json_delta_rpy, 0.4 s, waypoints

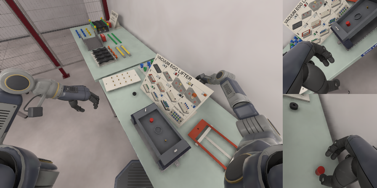R 655 -414 66, 1 17 -99, 100 -6 0, 42, tips 15 18 124, 24 75 126, 6 76 125, -10 40 66, -21 39 60. L 357 239 254, 0 0 -100, -42 91 0, 38, tips 15 -20 125, 24 -73 125, 6 -74 125, -10 -40 66, -21 -39 60. Base. Head 0 52. Camera 109 0 676, 61 0 -79, 0 -100 0

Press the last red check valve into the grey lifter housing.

{"right": {"position": {"x": -2.0, "y": -0.1, "z": -42.8}, "rotation": {"roll": 0.1, "pitch": 0.1, "yaw": 0.0}, "grip": 0.32, "thumb": {"thumb_x": 0.0, "thumb_y": 8.0, "thumb_z": 0.0}, "index": {"index_x": 0.0, "index_y": -9.0, "index_z": 0.0}, "middle": {"middle_x": 0.0, "middle_y": -8.0, "middle_z": 0.0}, "ring": {"ring_x": -0.4, "ring_y": 0.1, "ring_z": -0.5}, "little": {"little_x": 0.7, "little_y": 0.2, "little_z": 0.2}}, "left": {"position": {"x": 0.1, "y": 0.1, "z": 0.0}, "thumb": {"thumb_x": -0.1, "thumb_y": -0.1, "thumb_z": 0.0}, "index": {"index_x": 0.1, "index_y": -0.9, "index_z": 0.0}, "middle": {"middle_x": 0.2, "middle_y": 0.5, "middle_z": 0.0}, "ring": {"ring_x": 0.0, "ring_y": 0.0, "ring_z": -0.7}, "little": {"little_x": -0.6, "little_y": -0.1, "little_z": -0.4}}, "base": {"forward": 0.1, "left": 0.1, "turn_left": 0.0}, "head": {"pan": 0.0, "tilt": -0.1}}
